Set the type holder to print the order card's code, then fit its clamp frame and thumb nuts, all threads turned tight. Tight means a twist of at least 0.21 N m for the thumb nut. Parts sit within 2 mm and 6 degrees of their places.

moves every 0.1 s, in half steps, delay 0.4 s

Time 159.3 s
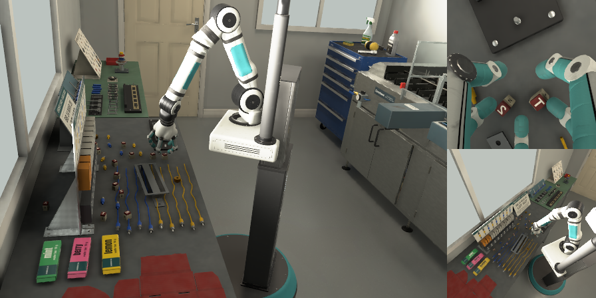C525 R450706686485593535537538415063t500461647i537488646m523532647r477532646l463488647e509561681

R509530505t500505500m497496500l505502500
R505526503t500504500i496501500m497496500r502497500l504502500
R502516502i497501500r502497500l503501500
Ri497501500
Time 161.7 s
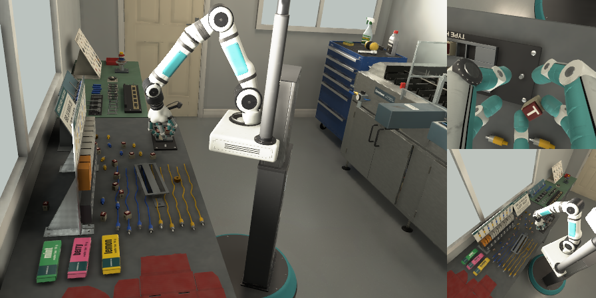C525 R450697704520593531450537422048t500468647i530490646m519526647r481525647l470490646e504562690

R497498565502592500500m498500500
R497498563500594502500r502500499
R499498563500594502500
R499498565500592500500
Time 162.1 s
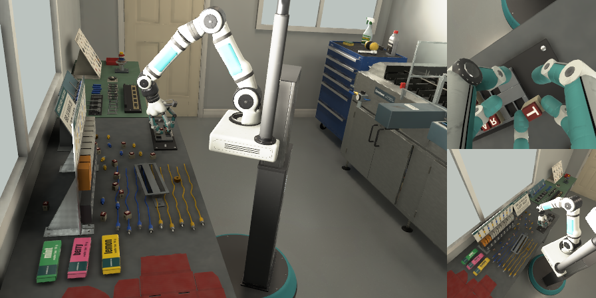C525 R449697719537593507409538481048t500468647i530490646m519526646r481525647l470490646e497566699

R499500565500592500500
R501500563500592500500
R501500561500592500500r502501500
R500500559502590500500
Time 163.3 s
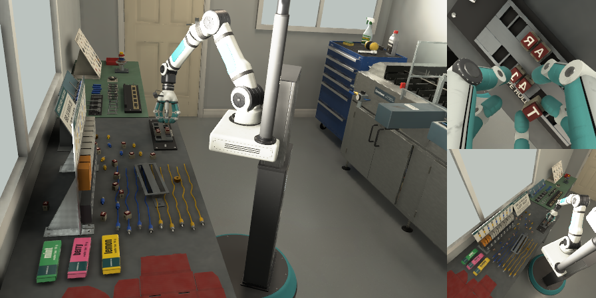C525 R446701751503593462494538592048t500468647i530490646m519526647r481526647l470490646e500572727

hold
Rm498500499r502499500
R500504500500496500500
R498512500500490500500r502499500
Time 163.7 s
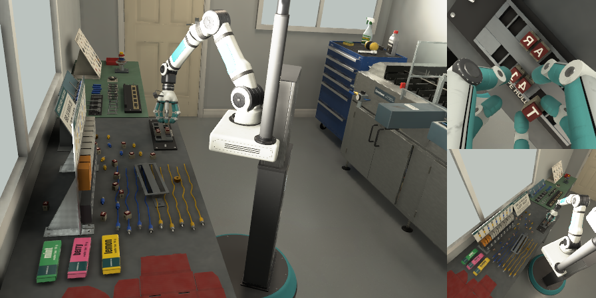C525 R446701751503593462494538592048t500468647i530490646m518526647r481526646l470490646e500572727

R498516500500490500500
R502520500500494500500
R502520502
R502518500
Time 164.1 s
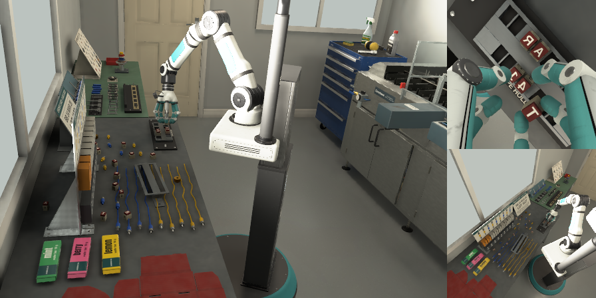C525 R446702751503593462492538592048t500468647i530490646m518526647r481526647l470490646e500572727

R502514500
R502510500r503499499
R502506500
R502504500
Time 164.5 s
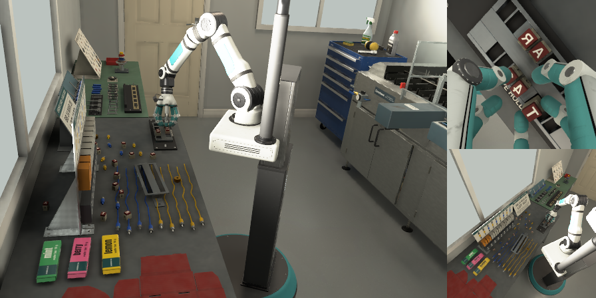C525 R446706751505593462488538592048t500468647i530490646m518526647r481526647l470490646e497575729

hold
R502502500m499500500
hold
Rr503500500
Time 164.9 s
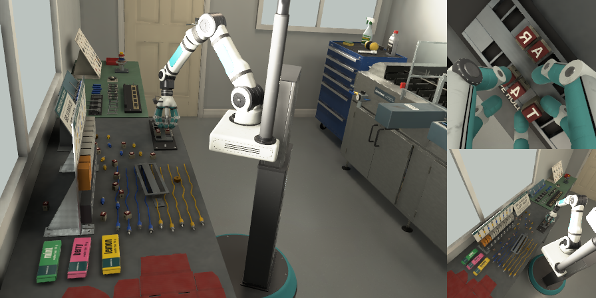C525 R446708751505593463488538592047t500468647i530490646m518525646r481525646l470490646e496576730

Rt500499500i501499500m499501500r502501500l499500500
R502498498t500496500i504498500m501505500r500504501l496499500
R501498496t500493500i507498500m504508500r497508501l493498500
R501498494m504509500r496508500
Rm504505500r496507500
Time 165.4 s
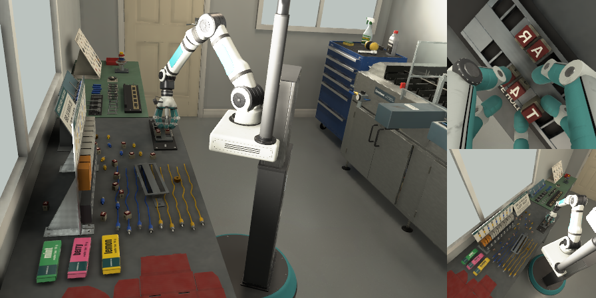C525 R446709752505593463488538592047t500468647i530490646m519525646r481525646l470490646e496576730

R504496497
hold
R502492500m501500500r498502500
R502488500m500499500r500499500
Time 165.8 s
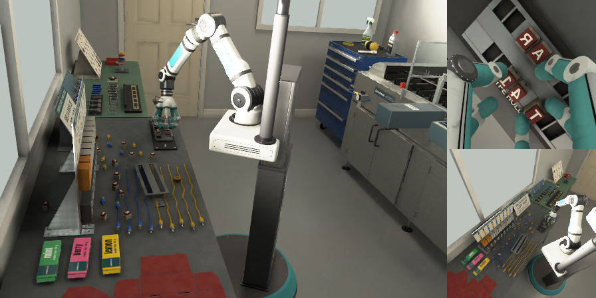C525 R446708751505593463488538592058t500463647i535489646m521531646r480530647l465489647e496576729

R500478498r500498500
R495466493502500502500r501497500
R475462472505500507500
R449468444506500513500
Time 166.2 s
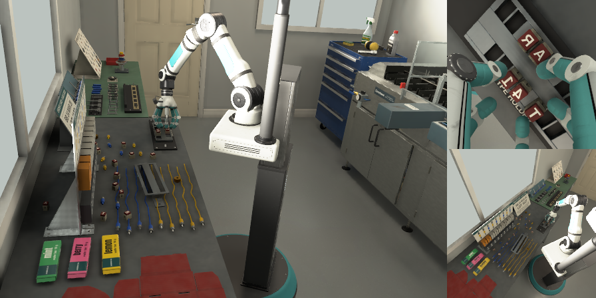C525 R446707751505593463488538592065t500461647i537488646m523533646r476534647l463488647e496575729

R427480424509500517500
R418492413509500519500
R415496410510500521500
R414498408510500521500
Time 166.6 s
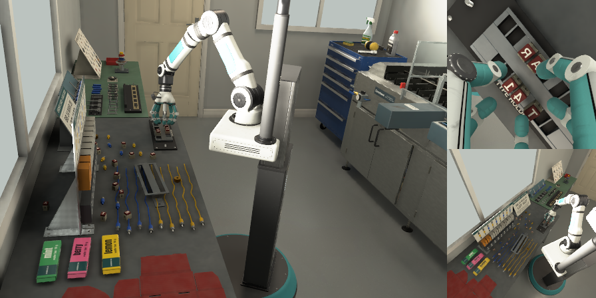C525 R442701746502594465487535593062t500461647i537488646m523532646r477532646l463488647e499572725

R414498408510502523500
R415498410508502523500
R415504411508500523500
R416514413510500521500
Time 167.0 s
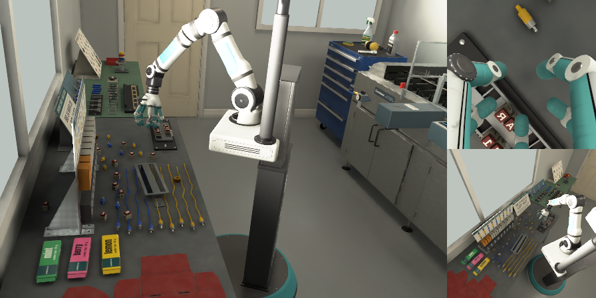C525 R423699728489595472483526595062t500461647i537488646m523532646r477531646l463488647e497569715

R435526432507502517500
R460534456504502513500
R482526481
R495510497
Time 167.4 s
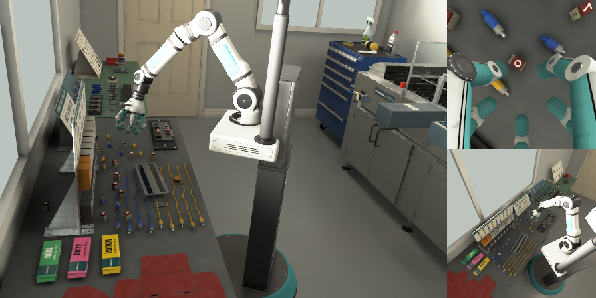C525 R404700709474594479480516597062t500461647i537488646m523532646r477531646l463488647e492569705

R500500502
hold
Rt500501500l501500500
R506508501t500504500i496501500m498497500r502497500l504501500
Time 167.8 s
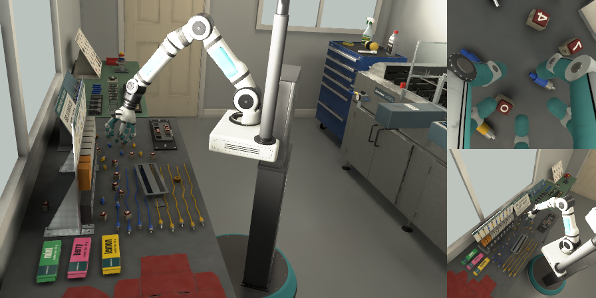C525 R396706700468593483480511597062t500461647i537488646m523532646r477531646l463488647e486574700

R513524502500498500500t500505500r503496500l505501500
R513530504t500505500i496501500l505502500
R509526503t500504500i496501500m498497500r503496500l504502500
R504514501i496501500m498497500l503501500
R504504501r501498500
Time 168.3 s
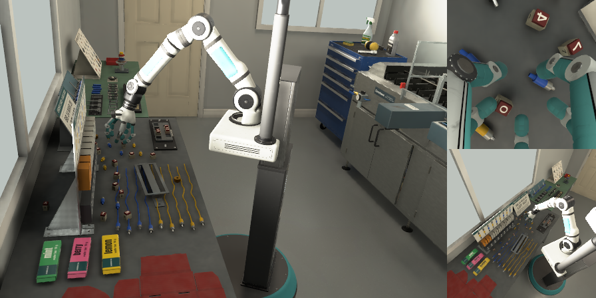C525 R396707700467593483480511597061t500462647i537488646m523532646r478531646l464488647e485574700

Ri499500500m500501500
Ri499500500m499498500
hold
Rl500501500
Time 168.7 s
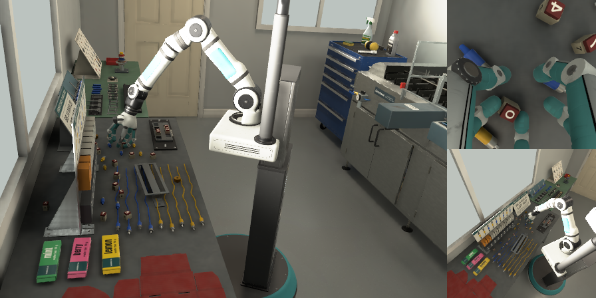C525 R397713700468593482479511597051t500468647i532490646m520528646r481527647l469490647e483576701

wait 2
R502484502
R503466504r499499500
R518440521498486502500
R541422548498470502500r500498500l501501500
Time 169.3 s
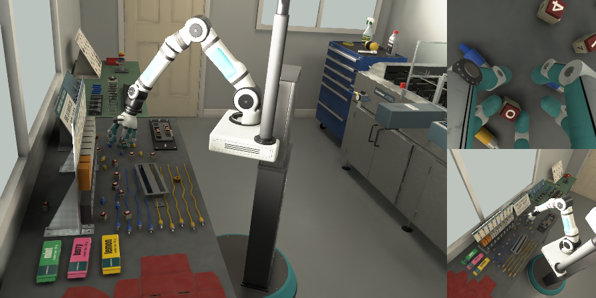C525 R397713700468593482479511597048t500468647i530490646m519526646r482526646l470490647e483576701

R562434574500454500500
R578466594500440498500l501502500
R586488605500432498500
R590496608500430500500
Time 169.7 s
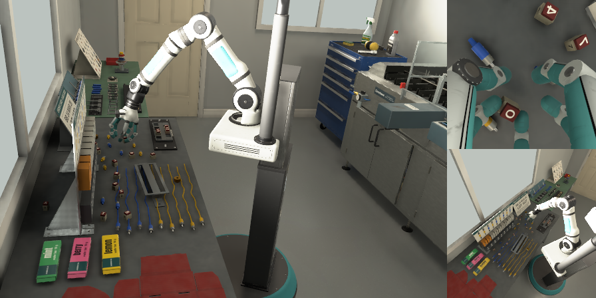C525 R399706702468593481475511596048t500468647i530490646m519526646r481526647l469490647e487573702

R592498608500428500500
R592500608500428498500l501502499
R590502608502430498500
R590504604502430498500
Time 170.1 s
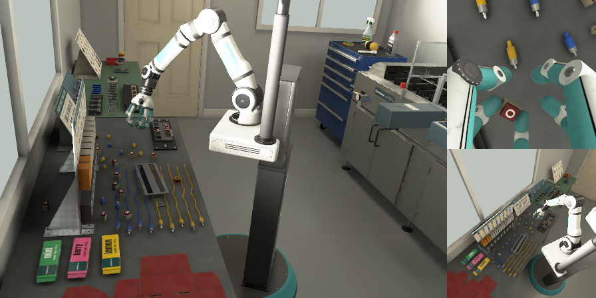C525 R417697723480593468434511574048t500468647i530490646m519526646r481526647l469490647e496568711

R574512584500442500500
R548522554500462500500
R525522528502480498500
hold
